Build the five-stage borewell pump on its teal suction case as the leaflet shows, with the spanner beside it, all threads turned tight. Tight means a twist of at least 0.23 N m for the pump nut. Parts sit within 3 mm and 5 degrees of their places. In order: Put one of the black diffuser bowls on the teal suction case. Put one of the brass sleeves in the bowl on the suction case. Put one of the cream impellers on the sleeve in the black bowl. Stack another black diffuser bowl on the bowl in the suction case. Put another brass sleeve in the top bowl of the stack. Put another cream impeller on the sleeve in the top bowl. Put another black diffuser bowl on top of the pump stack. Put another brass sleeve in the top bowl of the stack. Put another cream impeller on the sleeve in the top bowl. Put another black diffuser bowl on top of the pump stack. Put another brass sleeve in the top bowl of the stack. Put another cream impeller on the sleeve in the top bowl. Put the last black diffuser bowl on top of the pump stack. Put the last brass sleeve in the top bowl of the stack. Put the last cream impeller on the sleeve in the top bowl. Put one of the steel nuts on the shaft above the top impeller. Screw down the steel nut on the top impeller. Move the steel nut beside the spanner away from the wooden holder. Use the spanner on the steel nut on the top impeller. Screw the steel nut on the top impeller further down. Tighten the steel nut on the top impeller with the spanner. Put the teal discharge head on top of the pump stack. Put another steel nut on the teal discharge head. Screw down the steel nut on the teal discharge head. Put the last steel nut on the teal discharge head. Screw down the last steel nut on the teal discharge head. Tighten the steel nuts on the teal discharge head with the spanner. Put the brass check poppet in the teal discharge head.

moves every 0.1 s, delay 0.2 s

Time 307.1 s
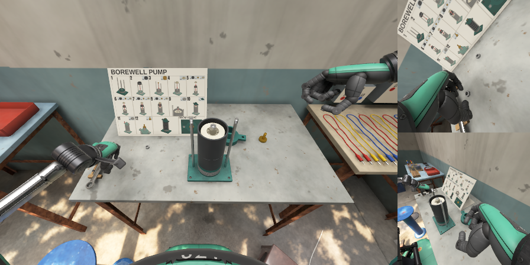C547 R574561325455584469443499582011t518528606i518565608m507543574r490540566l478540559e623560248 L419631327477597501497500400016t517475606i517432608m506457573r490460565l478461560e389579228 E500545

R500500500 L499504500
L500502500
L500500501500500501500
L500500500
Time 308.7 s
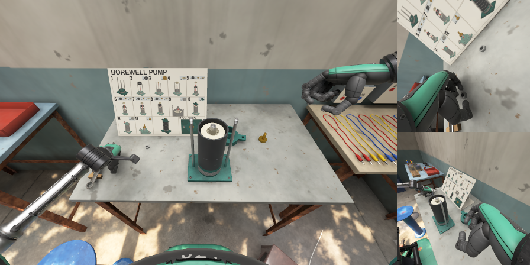C547 R574561325455584469443500582011t518528606i518565608m507543574r490540566l478540559e623560248 L417637332475597496515500401016t517475607i517432608m506457574r490460566l479461560e396586232 E500545

hold
L498501500
L497503501
L496504502
L496503502
L496503502
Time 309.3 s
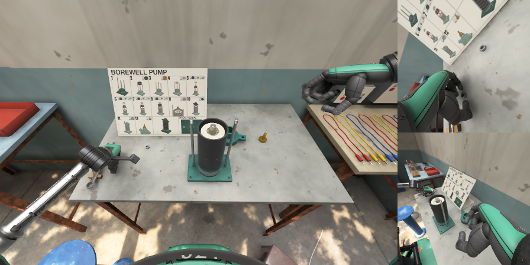C547 R574561325455584469443500582011t518528606i518565608m507543574r490540566l478540559e623560248 L416638332475597496515500401016t517475607i517432608m506457574r490460566l479461560e396586232 E500545

L496503502
L496504501
L501500499
hold
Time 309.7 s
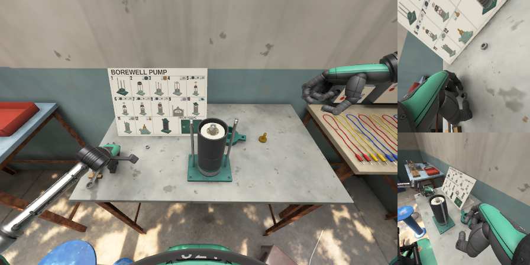C547 R574561325455584469443500582011t518528606i518565608m507543574r490540566l478540559e623560248 L415639333475597496515500401015t517475607i518433607m506457574r490460566l479461560e396586233 E500545

Li499499501
hold
hold
hold
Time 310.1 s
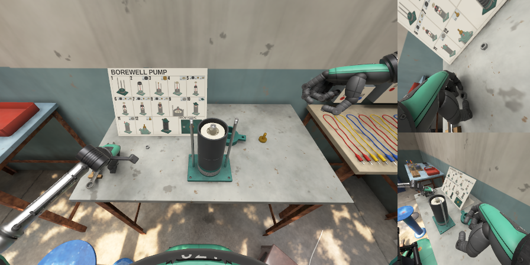C547 R574561325455584469443500582011t518528606i518565608m507543574r490540566l478540559e623560248 L415639333475597496515500401015t517475607i517432607m506457574r490460566l479461560e396586233 E500545

Lt500495500i500504501
hold
Li500505501
L500501499t500498500i501505500
Li501505500
Lt500498500i501505500
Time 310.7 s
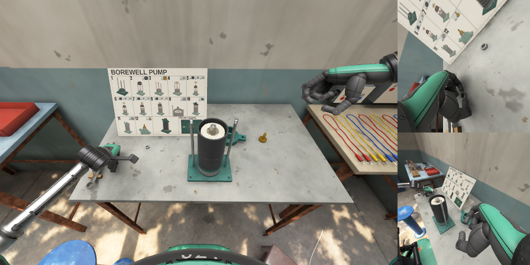C547 R574561325455584469443500582011t518528606i518565608m507543574r490540566l478540559e623560248 L415639333475597497515500401009t517470607i517435608m506457574r490460566l479461560e396586232 E500545

Lt500497499i500505500
Lt500500499i500501500
Lt500498498i500503498m500500498r500500498l500499498
Lt501495497i501505497m500500497r500500497l501500497
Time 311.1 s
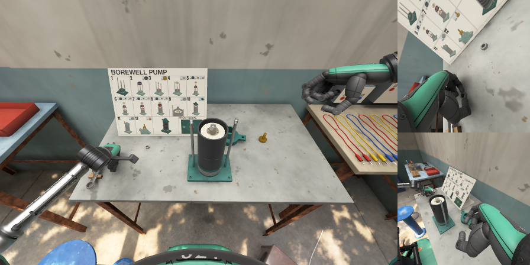C547 R574561325455584469443500582011t518528606i518565608m507543574r490540566l478540559e623560248 L415639333475597496515500401006t517469607i518440608m506457574r490460566l479461560e396586232 E500545

Lm500500497r500500497l501499497
Lt500494498i501506498m500500497r500500497l501499497
Lt500495498m500500497r500500497
Lm500500497r500500497l500500498
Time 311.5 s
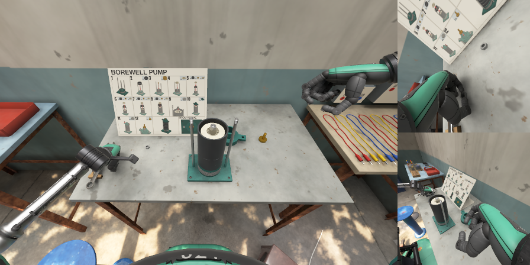C547 R574561325455584469443500582011t518528606i518565608m507543574r490540566l478540559e623560248 L415639333475597496515500401005t518468606i518440607m506457571r490460563l479461557e396586232 E500545

Li501507497m500500497r500500497l500500498
L501497500
L503489499500499500500m500500497r500499497l500499498
L508484500501495499500t500496498i501506497m500500497l500499498
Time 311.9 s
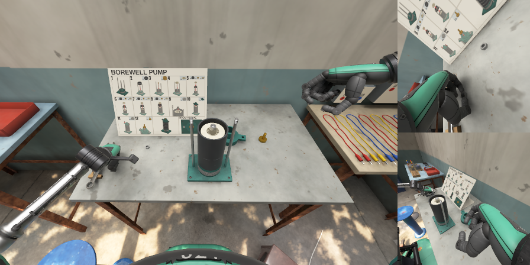C547 R574561325455584469443500582011t518528606i518565608m507543574r490540566l478540559e623560248 L415639333475597496515500401005t518468606i518440608m506456567r490460560l479460554e396586232 E500545

L515486499501488497500t500498499i501504498m500499498
L522491498501484495500m500499500r499498500
L525496498501483495500m500500501r499499501l500500501
L526500498501484496500t499499499m500500502
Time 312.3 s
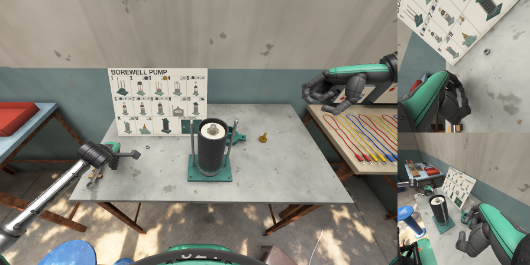C547 R574561325455584469443500582011t518528606i518565608m507543574r490540566l478540559e623560248 L419634332478597495525500403005t518468606i518440608m506456564r491459557l478459552e400590234 E500545

L525504498501484497500r500500502l500501502
L520507498501488497500
L512510499501493498500
L505509499
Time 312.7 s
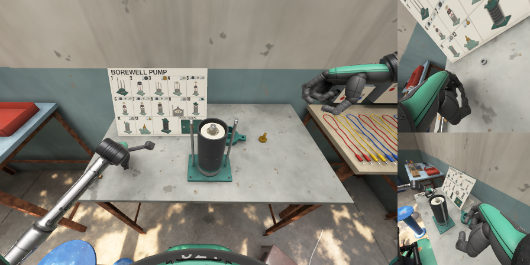C547 R574561325455584469443500582011t518528606i518565608m507543574r490540566l478540559e623560248 L429634331485599493544500410005t518468606i518440608m506456566r490458558l478459553e408595237 E500545

hold
hold
hold
hold
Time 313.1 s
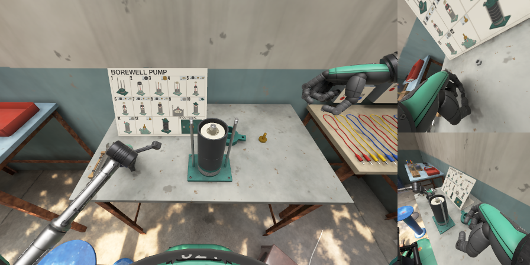C547 R574561325455584469443500582011t518528606i518565608m507543574r490540566l478540559e623560248 L432637331487599493550500413005t518468606i518440608m506456566r490458559l478460554e411597237 E500545

L500502500
L500503500
L500504500
L500504500
L500505500
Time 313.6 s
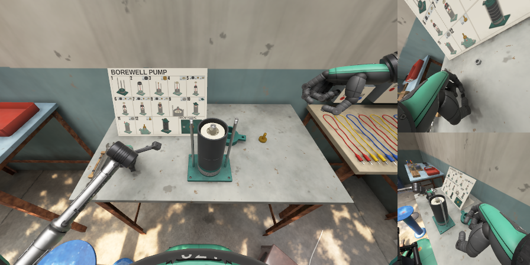C547 R574561325455584469443500582011t518528606i518565608m507543574r490540566l478540559e623560248 L432638331487599492550500413005t518468606i518440608m506456566r490458559l478460554e411597237 E500545

L500505500
L500500500t500498499m500500501
Lm501500500r500500499
Lm500500499l501499499
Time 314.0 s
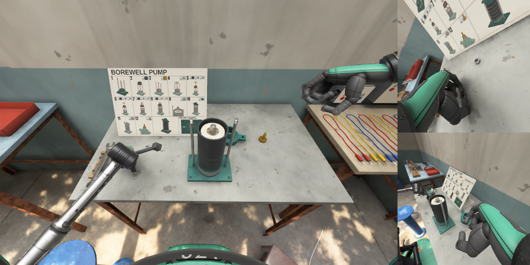C547 R574561325455584469443500582011t518528606i518565608m507543574r490540566l478540559e623560248 L432639332487599493550501413005t518468606i518440607m506456566r490458559l478460554e412598237 E500545

hold
hold
hold
L500499499t499499499
Li500503499
